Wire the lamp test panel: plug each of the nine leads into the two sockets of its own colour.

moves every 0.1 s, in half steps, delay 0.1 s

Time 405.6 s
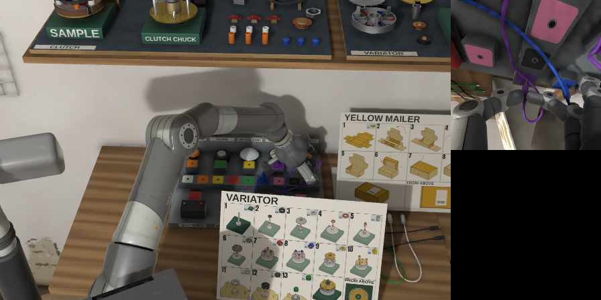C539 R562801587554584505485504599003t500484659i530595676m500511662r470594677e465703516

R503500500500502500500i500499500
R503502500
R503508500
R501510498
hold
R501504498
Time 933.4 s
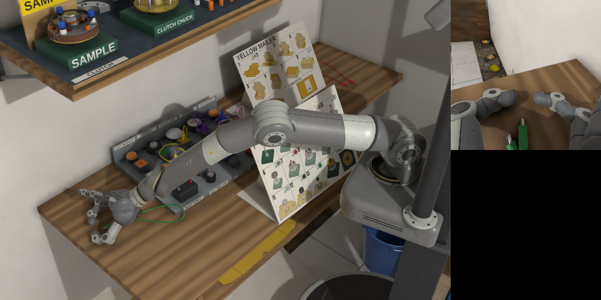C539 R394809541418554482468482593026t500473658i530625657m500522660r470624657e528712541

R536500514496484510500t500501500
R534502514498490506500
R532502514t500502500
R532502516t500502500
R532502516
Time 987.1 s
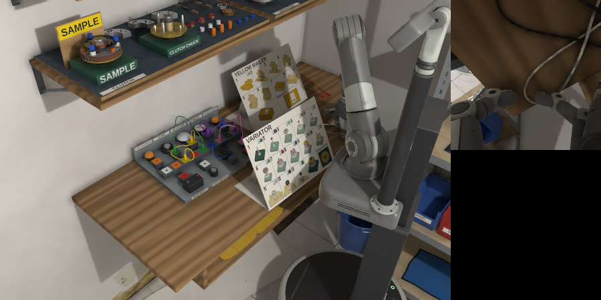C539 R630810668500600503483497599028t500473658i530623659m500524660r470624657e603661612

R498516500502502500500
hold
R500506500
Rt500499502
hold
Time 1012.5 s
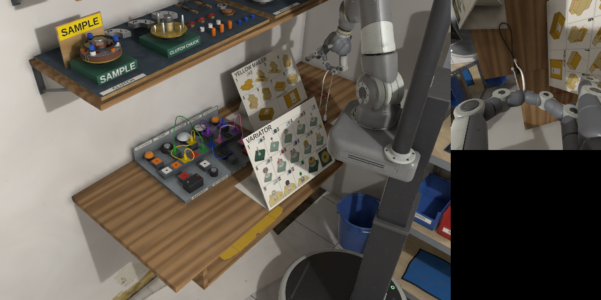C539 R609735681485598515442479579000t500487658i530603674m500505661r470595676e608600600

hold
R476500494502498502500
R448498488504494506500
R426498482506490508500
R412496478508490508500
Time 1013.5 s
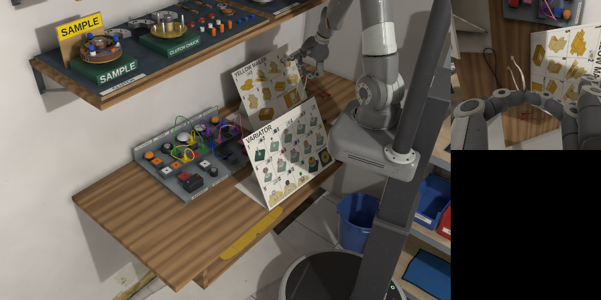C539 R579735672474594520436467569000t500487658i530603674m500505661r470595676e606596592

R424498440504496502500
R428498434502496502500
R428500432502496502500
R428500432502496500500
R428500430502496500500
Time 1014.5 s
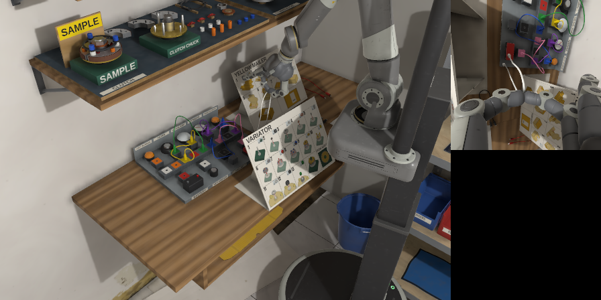C539 R538734635471593523431463562000t500487658i530603674m500505661r470595676e598593573

R428500430502496500500e474502474
R430498430502498500500e472504472
R430500430502498500500e470506470
R428500432502496500500e466508468
R430500432502496500500e466510462
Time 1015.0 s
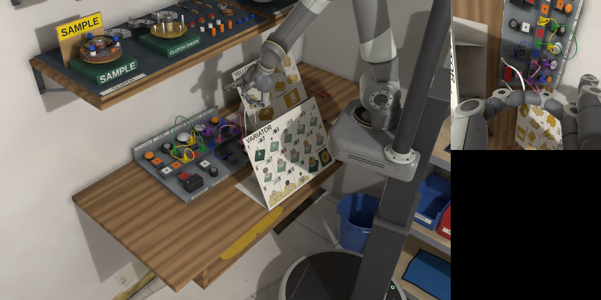C539 R516735613471592525429462559000t500487658i530603674m500505661r470595676e588594563

R430498430502494502500e466510460
R432498428502490502500e470510466
R434500428500484504500
R434500430500482504500
R434500432500480504500
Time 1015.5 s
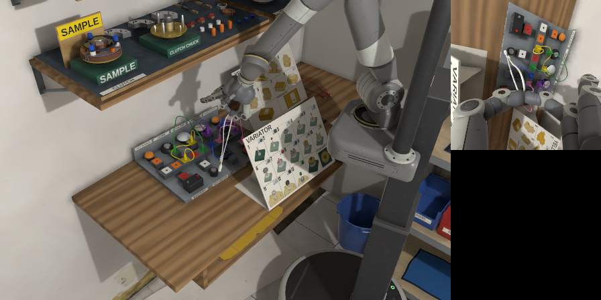C539 R499734595468592524425460552000t500487658i530603674m500505661r470595676e581596555

R434500428498478504500
R436500428498478504500
R436498430498480504500
R436498428498480504500
R436500428500478504500
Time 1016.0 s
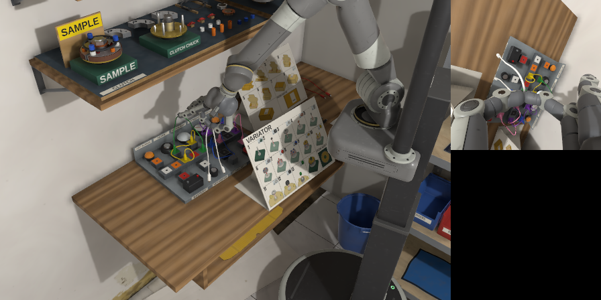C539 R478734573461591515417458535000t500487658i530603674m500505661r470595676e572601551

R436502426500476504500
R438502426498476504500
R440500426500476504500
R442500424500474502500
R442502420502472502500
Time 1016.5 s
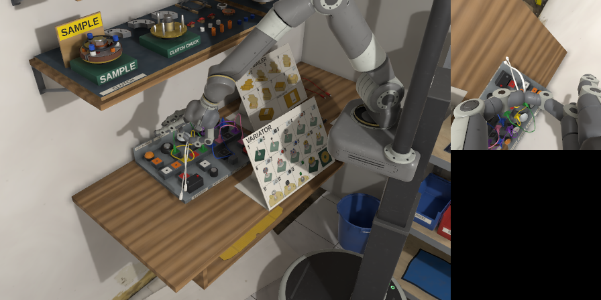C539 R461735552456590506412456515000t500487658i530603674m500505661r470595676e563607549

R440504424502470502500
R442504422502470500500
R442504424502472500500
R442506424502474502500
R442510424500478502500
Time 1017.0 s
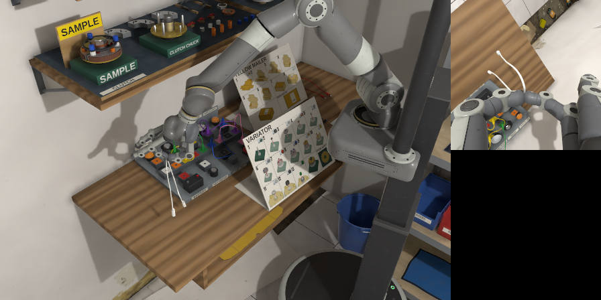C539 R446736532456590497411456492000t500487658i530603674m500505661r470595676e554614548

R440512424500480500500
R440514428502484500500
R448514436502488502500
R460512448500490502500
R478506474500494502500
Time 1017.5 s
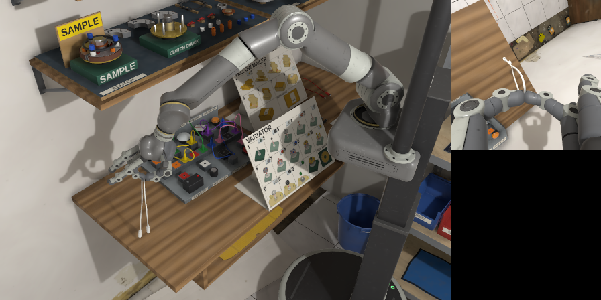C539 R429740510458590491414457474000t500487658i530603674m500505661r470595676e541631542

hold
hold
R502498500
hold
hold
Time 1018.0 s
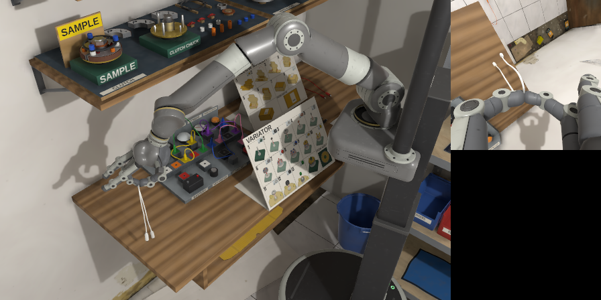C539 R427740508457590490414456473000t500487658i530603674m500505661r470595676e540632541

hold
hold
R500498500500500498500
hold
hold
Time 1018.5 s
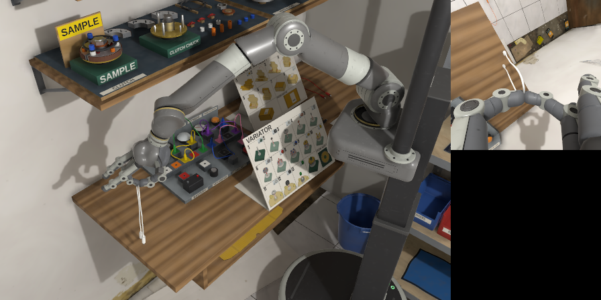C539 R427740507458590490414457473000t500487658i530603674m500505661r470595676e540632541

hold
hold
hold
hold
hold
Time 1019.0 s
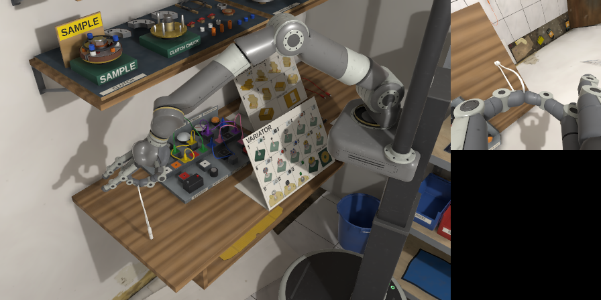C539 R427740508458590490414457473000t500487658i530603674m500505661r470595676e540632541

hold
hold
hold
hold
hold
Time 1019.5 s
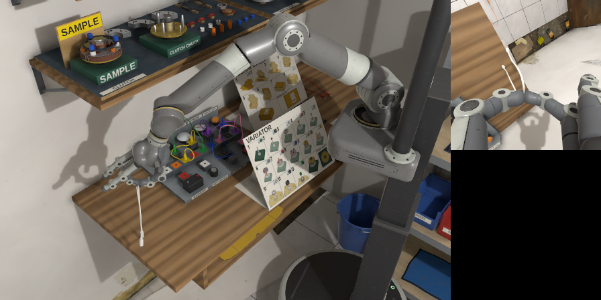C539 R427740508458590490414457473000t500487658i530603674m500505661r470595676e540632541

hold
hold
hold
hold
hold
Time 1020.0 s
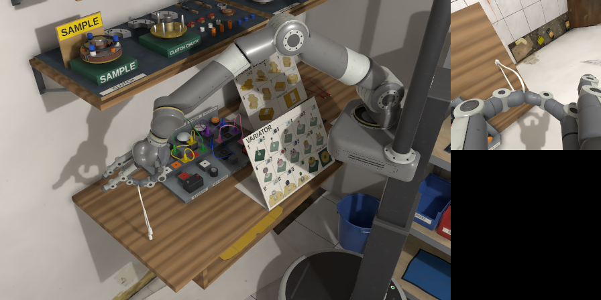C539 R427740508458590490414457473000t500487658i530603674m500505661r470595676e540632541

hold
hold
hold
hold
hold
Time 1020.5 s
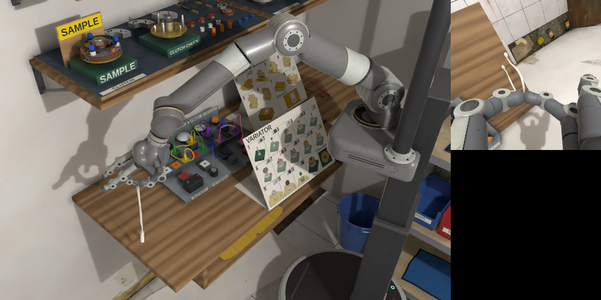C539 R427740508458590490414457473000t500487658i530603674m500505661r470595676e540632541

hold
hold
hold
hold
hold
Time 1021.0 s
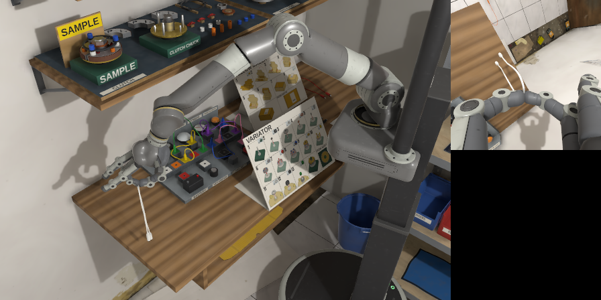C539 R427740508458590490414457473000t500487658i530603674m500505661r470595676e540632541

hold
hold
hold
hold
hold
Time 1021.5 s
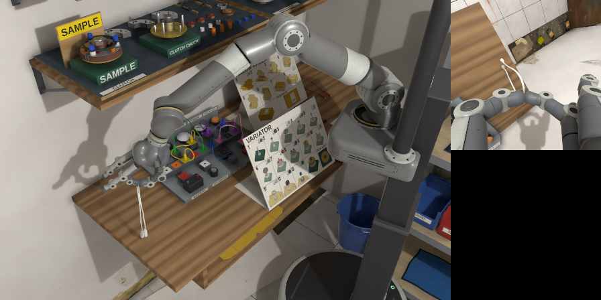C539 R427740508458590490414457473000t500487658i530603674m500505661r470595676e540632541

hold
hold
hold
hold
hold
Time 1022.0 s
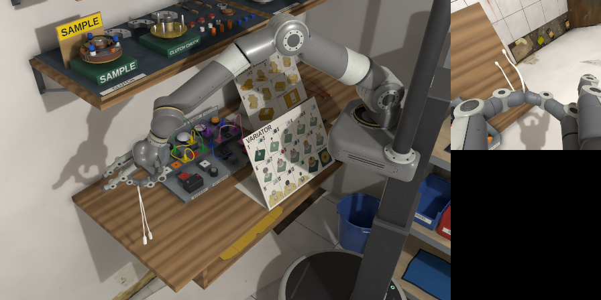C539 R427740508458590490414457473000t500487658i530603674m500505661r470595676e540632541

hold
hold
hold
hold
hold
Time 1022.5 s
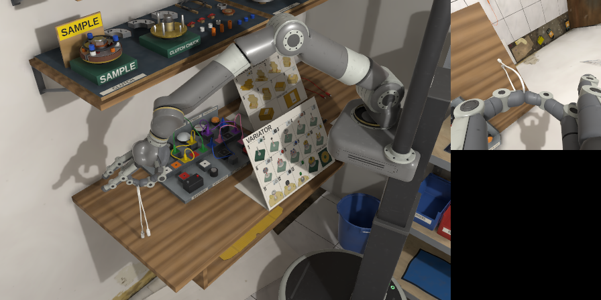C539 R427740508458590490414457473000t500487658i530603674m500505661r470595676e540632541

hold
hold
hold
hold
hold
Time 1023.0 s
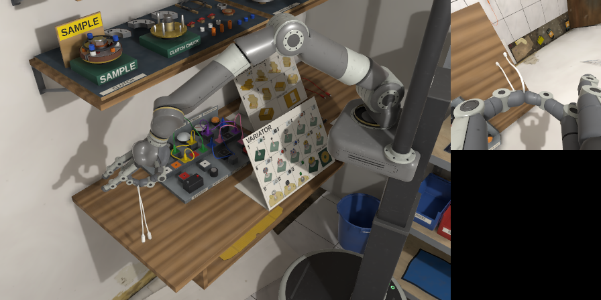C539 R427740508458590490414457473000t500487658i530603674m500505661r470595676e540632541

hold
hold
hold
hold
hold
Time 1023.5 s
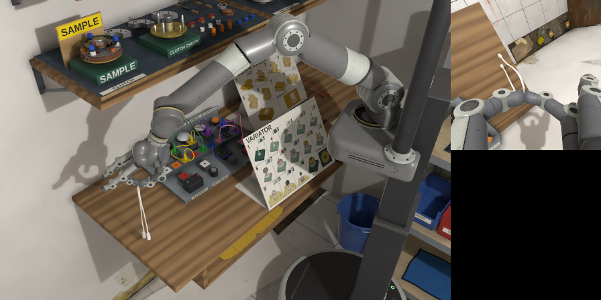C539 R427740508458590490414457473000t500487658i530603674m500505661r470595676e540632541

hold
hold
hold
hold
hold
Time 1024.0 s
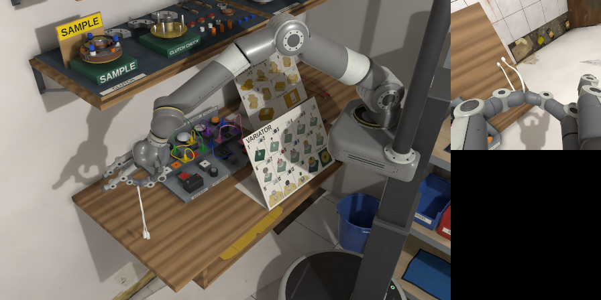C539 R427740508458590490414457473000t500487658i530603674m500505661r470595676e540632541

hold
hold
hold
R508516506498498498500
R516536510494496496500
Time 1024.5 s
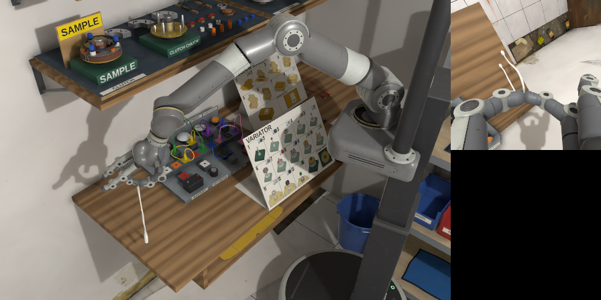C539 R427740508458590490414457473000t500487658i530603674m500505661r470595676e540632541

R522550518494496496500
R528552524494496498500
R534552528496498502500
R536548528498498506500
R538546532
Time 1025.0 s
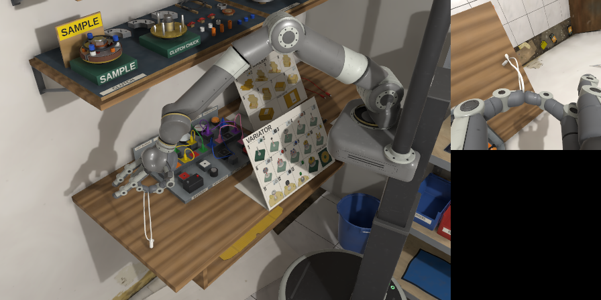C539 R435754513459590485414456472000t500487658i530603674m500505661r470595676e538633549

R540544534504500502500
R540542534506500498500
R542540530508500496500
R540542534506502496500
R540542532504502496500
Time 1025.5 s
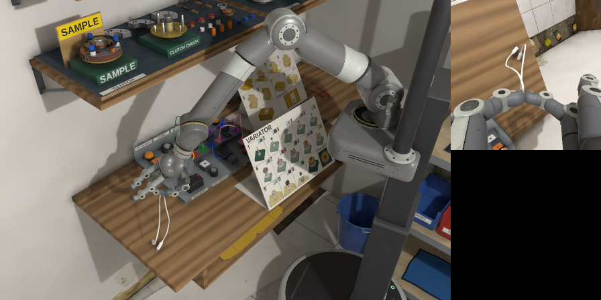C539 R445765522459590488415457470000t500487658i530603674m500505661r470595676e539632549

R540544532502500494500
R538544530498498492500
R538546530494498490500
R538546530492498490500
R538546530494498490500
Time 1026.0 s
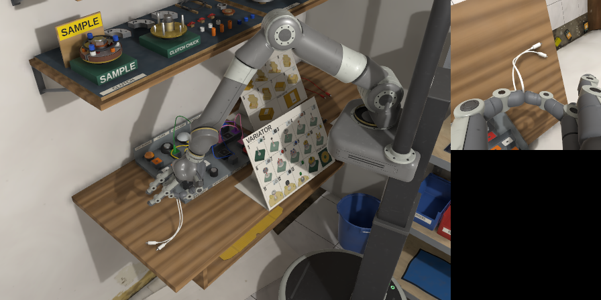C539 R457779531465593487412463470000t500487658i530603674m500505661r470595676e536636559

R538546530494498490500
R538546530496498488500
R538546530498498486500
R536544528500498486500
R538544530502500486500
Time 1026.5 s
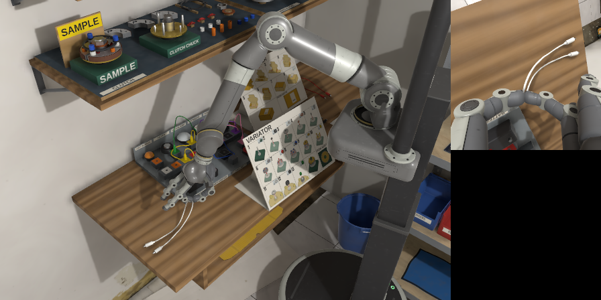C539 R466791539475595483409471470000t500487658i530603674m500505661r470595676e534642568

R540544532504500486500
R540542532506500488500
R536534530510502492500
R532526524512502496500
R518514514
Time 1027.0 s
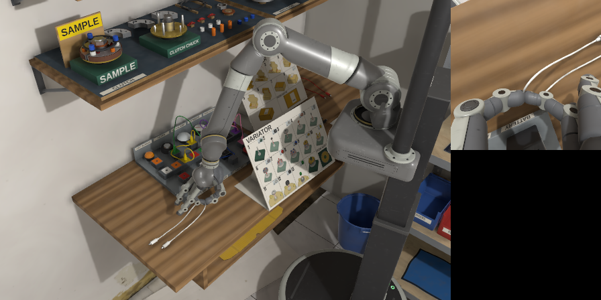C539 R477803547486598488407483469000t500487658i530603674m500505661r470595676e531647570

hold
hold
hold
hold
hold
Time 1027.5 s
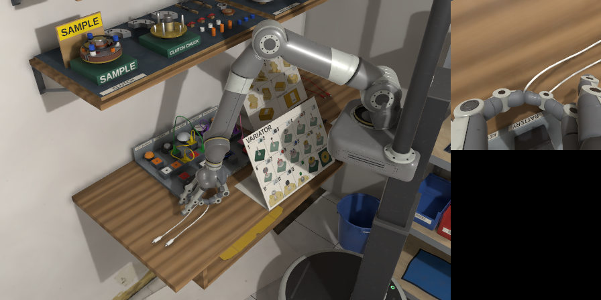C539 R479805549486599491406484469000t500487658i530602674m500505661r470595676e531648567

hold
R500500500502500496500t500505496i500507496m500490493r500502499
R500500498504500494500t500498499i500507495m500502497r500514493
R500500498504500492500t500489500i500515490m500515499r500521487
R500500500504500492500t500486501i500520484m500520499r500525483
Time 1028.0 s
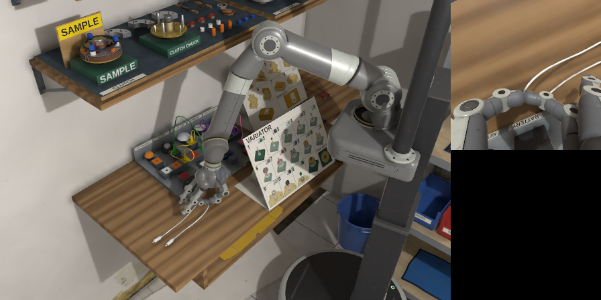C539 R479805549489599493406488468000t500486657i530605672m500506660r470602673e530648565

R500500500504500492500t500487501i500520485m500518501r500518487
R500500498506500492500
R500500498506500494500r500505496
R498500500504500494500i500503498m500501500r500501499
R500500502504500492500
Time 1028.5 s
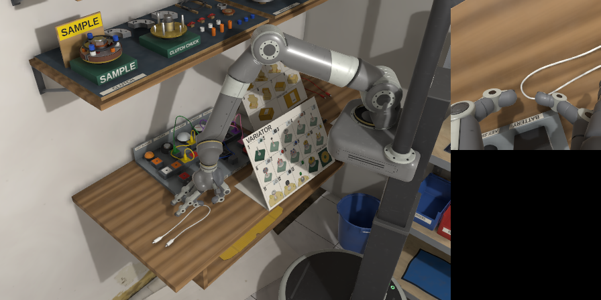C539 R479805549496600498405496468030t500472658i530625657m500526660r470624657e529650561

R500498500504500492500r500501499
R500494498
R500486500
R500474502
R500462500
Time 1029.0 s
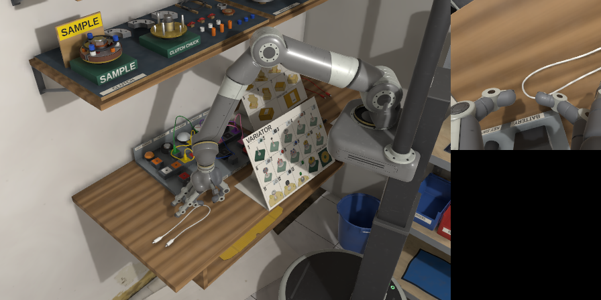C539 R479803549500600500405500468031t500472658i530624658m500526660r470623658e529649560

R500450500
R500446500
R500464502
hold
hold
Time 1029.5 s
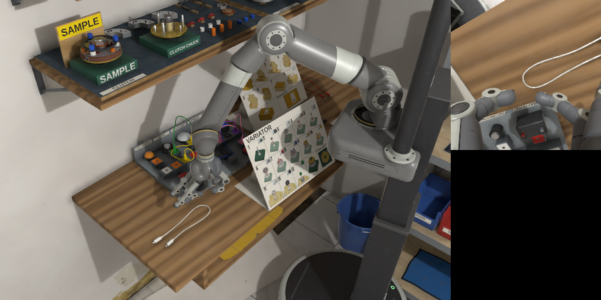C539 R479791549500600500405500468031t500472658i530624658m500526660r470623658e534640561

hold
hold
hold
R500500500e502502500
Re504502500
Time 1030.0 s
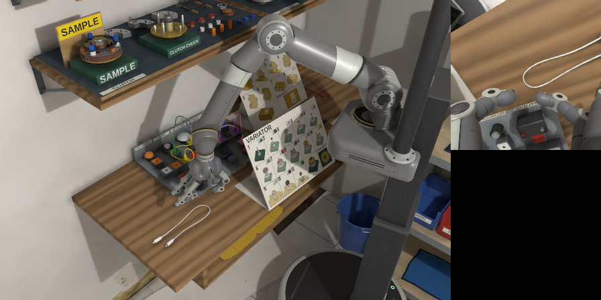C539 R479792549500600500405500468031t500472658i530624658m500526660r470623658e533641561

R500498500e506504500
Re508504500
Re510506502
Re512506502
Re512508502
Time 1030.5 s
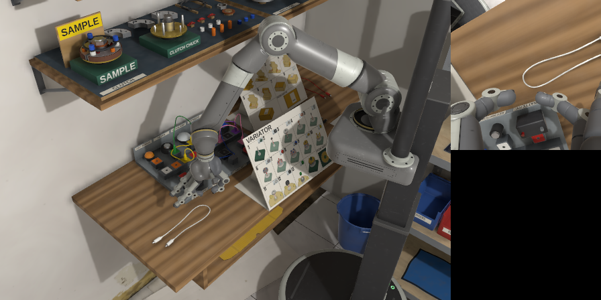C539 R479792549500600500405500468031t500472658i530624658m500526660r470623658e536642561

Re514510502
Re516512502
Re516512500
R500498500e516512500
Re518514502
